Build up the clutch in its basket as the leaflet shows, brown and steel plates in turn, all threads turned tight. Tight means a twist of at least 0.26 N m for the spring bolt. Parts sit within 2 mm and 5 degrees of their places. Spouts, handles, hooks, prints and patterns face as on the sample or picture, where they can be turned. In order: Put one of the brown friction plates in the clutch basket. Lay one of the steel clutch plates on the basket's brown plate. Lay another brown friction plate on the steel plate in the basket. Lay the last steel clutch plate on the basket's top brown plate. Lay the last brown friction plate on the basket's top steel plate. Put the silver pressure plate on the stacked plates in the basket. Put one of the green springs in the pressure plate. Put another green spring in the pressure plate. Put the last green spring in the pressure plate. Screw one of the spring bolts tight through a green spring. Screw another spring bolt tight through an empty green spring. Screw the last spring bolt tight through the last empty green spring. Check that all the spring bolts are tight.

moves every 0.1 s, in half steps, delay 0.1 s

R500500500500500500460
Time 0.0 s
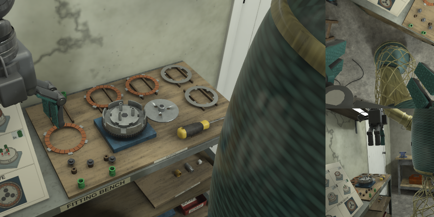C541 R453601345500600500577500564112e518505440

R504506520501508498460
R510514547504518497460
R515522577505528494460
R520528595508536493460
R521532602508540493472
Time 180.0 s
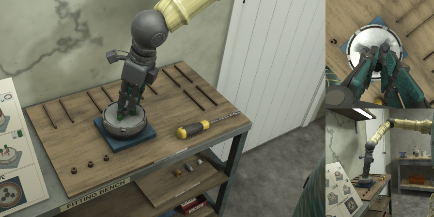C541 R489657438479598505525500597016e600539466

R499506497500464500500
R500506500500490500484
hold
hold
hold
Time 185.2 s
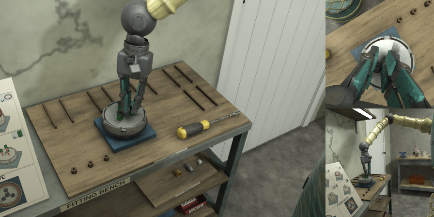C541 R491656434495597478403500525016e590527460

R492486491503462499500
R484494488503448499500
R482498487503442499500
R484500488500440500500
R485502489498442499500
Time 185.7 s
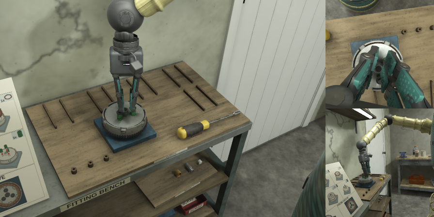C541 R487654432505598479403500477016e584532459

R485510489498448499500
R485514489498456499500
R492518493498474499500
R499518497500492500484
R500512500
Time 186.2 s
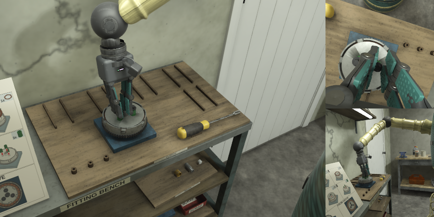C541 R485658430513597481415501448016e578538459

hold
hold
hold
hold
R500504500500514500500
R498504499500526500500
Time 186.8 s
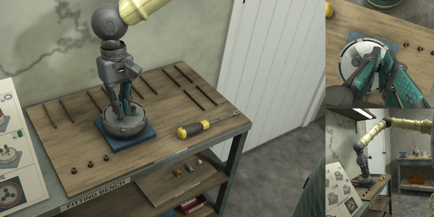C541 R485658430512597481414500449009e579538459

R498504499500532500500
R498504499500534500500
R498504499500534500500
R498504499500532500500
R498504499500522500500
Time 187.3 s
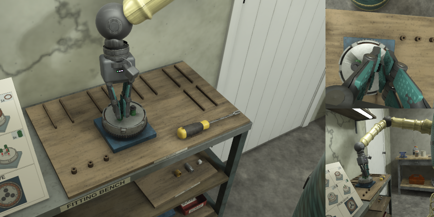C541 R484658430506597478404500474009e580536459

hold
hold
R500504500499502497510
R500504500498502499506
R501504498500502500500
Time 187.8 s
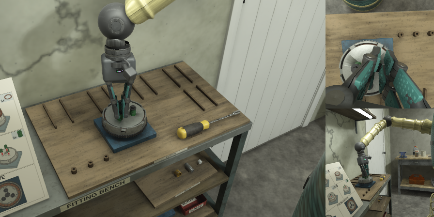C541 R484658430505597478402500479019e580536459

hold
R501498498
R501488498
R501478503
R501472519500490500500
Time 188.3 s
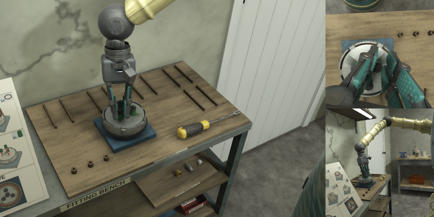C541 R484658430505597478402500480015e581534459

R501482538500480500500
R501500547500476500500
R501516542500478500500
R500522523500488500500
R500518507500496500500
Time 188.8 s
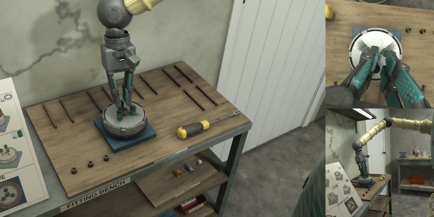C541 R484657439508597479407500464016e582539461

R500512500
hold
R501504498501500498485
hold
R501504498500500500500
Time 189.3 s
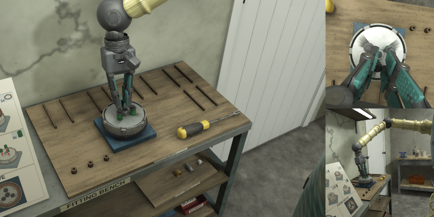C541 R484658440509597479407500463009e582539461

hold
hold
hold
R501504498500510500500
R499504497500520500500
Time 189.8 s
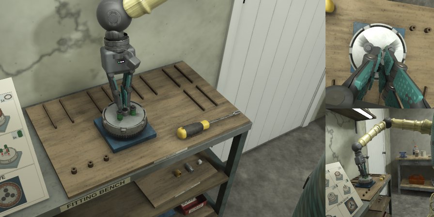C541 R484658440508597479406500465009e582539461

R498504499501524498500
R498504499501524498500
R498504499500516500500
hold
R499504497498504499500
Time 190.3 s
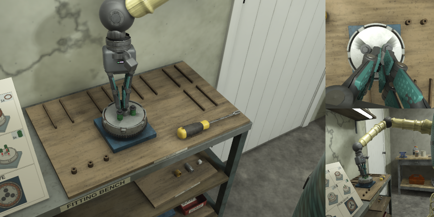C541 R484658440505598478402500478009e583538461

hold
hold
R501504498500486500500
R503506499500474500500
R504508498499478497500
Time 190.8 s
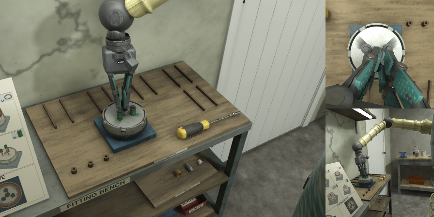C541 R484658440507597479405500469009e582539461

R502512497499486497500
R502516497500492500500
R503518495499498502500
R501520494498512499500
R500520496497524498500
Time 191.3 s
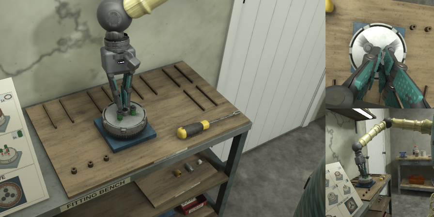C541 R484658440507598480406500467009e582539460

R500520496498520499500
R500520496498510499500
hold
hold
R503518495497498498500
R503518495497494498500
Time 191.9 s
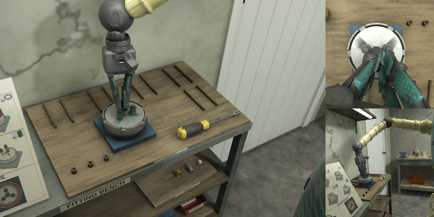C541 R484658440506598479403500474009e582538460

hold
R503518495498498499500
hold
hold
R500518496497510498500
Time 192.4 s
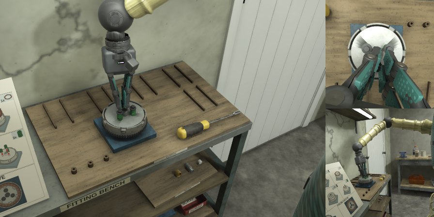C541 R484658440506598480404500472009e582538460

R499518495497522498500
R499518495498528499500
R499518495498526499500
R499518495497516498500
hold
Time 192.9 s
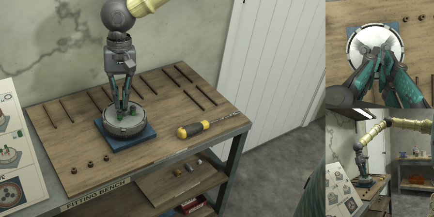C541 R483658440503598479401500488009e583537460

hold
R501522494498506499500
R500524493498512499500
R500526493496522500500
R497524494496528500500
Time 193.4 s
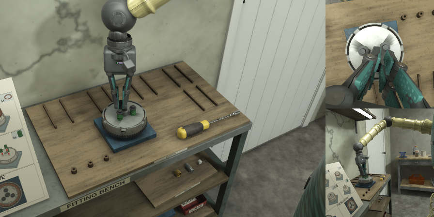C541 R483659440501598480400500494009e583536460

R497526494496520500500
R500526493
hold
hold
R500514496
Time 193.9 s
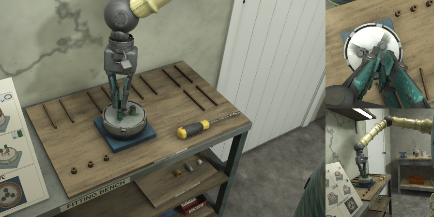C541 R483659440499598479400500505010e583535460

R499504497497502498510
R499500497497502498506
hold
hold
R500498500
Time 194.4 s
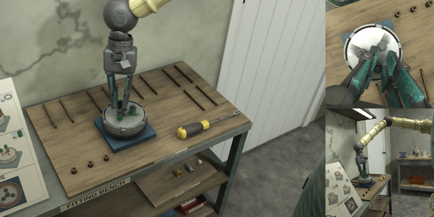C541 R483659439500598478400501505017e583535460

R500488500
R501478498500498500500
R511476493500484500500
R523486488500470500500
R531494486500460500500
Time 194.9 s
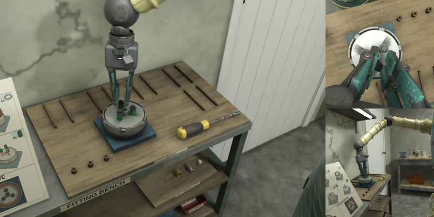C541 R485654438502597478400501494016e586533460

R535500483500456500500
R531508486500460500500
R526516487500468500500
R514520492498482499500
R504520498498494499484
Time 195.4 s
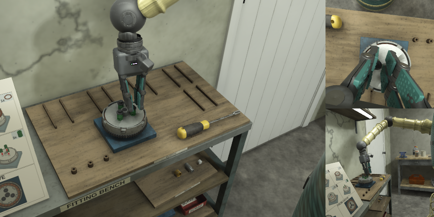C541 R493657435509597479407500463016e588535462

R498514499
hold
hold
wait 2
R501510498
R502516497
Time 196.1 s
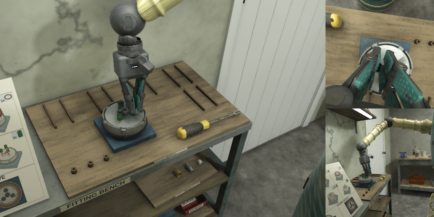C541 R493658435509597479407500462009e588536462

R502522497
R501526494500502500500
R500528496498514499500
R499528495497526498500
R499526495497532498500
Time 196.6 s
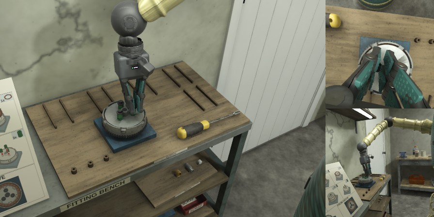C541 R493658435507598480405500469009e588535462

R499526495498532499500
R499526495497522498500
hold
hold
R499514497
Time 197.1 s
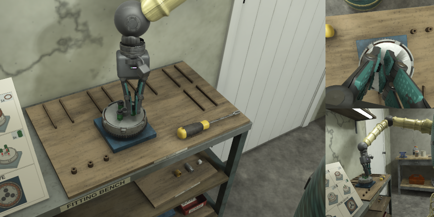C541 R492658435503598479401500485009e588534461

R498504499497502498510
R498502499497502498507
hold
hold
R498498499499500502497
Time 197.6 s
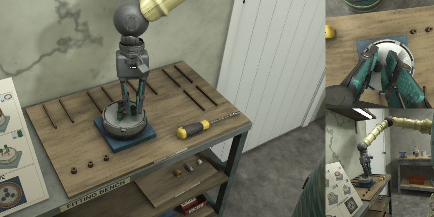C541 R492659435504597478401501486017e588534462

R498488499
R499478497500498500500
R491472492502488501500
R482482487502474501500
R475496483500464500500
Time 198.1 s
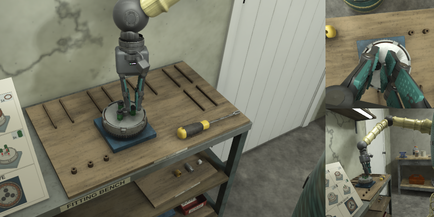C541 R491654434505598479402500479015e587533461

R473504482498458499500
R475510483500462500500
R481514485500472500500
R491518492500484500500
R496520500500496500485
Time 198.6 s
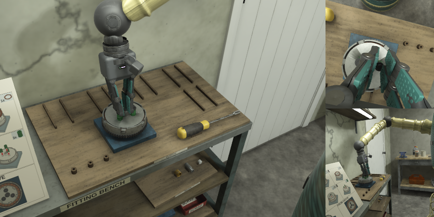C541 R485656430512597481414500450015e579538459

R500514500500500500500
hold
R501506498
hold
hold
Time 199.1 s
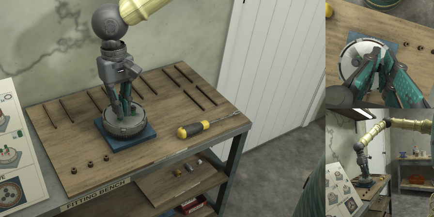C541 R484658430512597481414500449009e579538459

R501510498
R502516497
R503522495
R503526495500502500500
R501526494498514499500
R501526494497524498500
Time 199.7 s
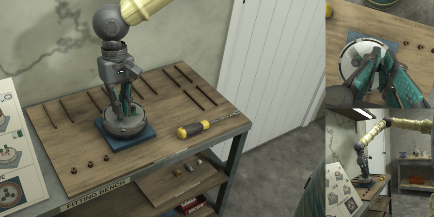C541 R484658430510598482412500453009e579538459

R500526493497530498500
R500526493497532498500
R500526493497522498500
hold
hold
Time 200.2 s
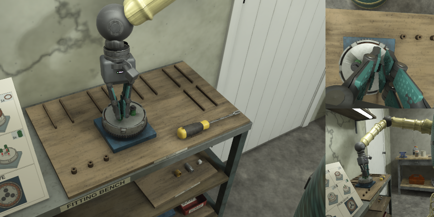C541 R484659430506598481404500471009e580536459

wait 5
R500514496
R501504498497502498511
R500502500
hold
R501500498
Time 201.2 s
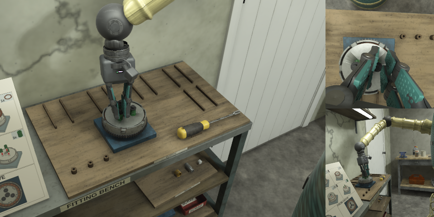C541 R484659430507598480404500471020e580537459

R500494500
R498484499
R500472500500500500540
R501450505502500501540
R501430514508500502540
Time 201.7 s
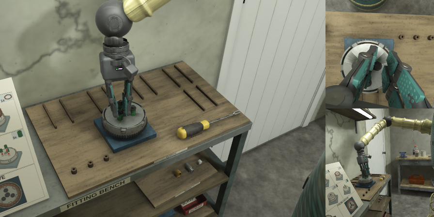C541 R484654430507598479404500472026e582533459

R503418532516500505540
R504418546524500507540
R503434548524500507537
R500454539519500507500
R500478523511500504500
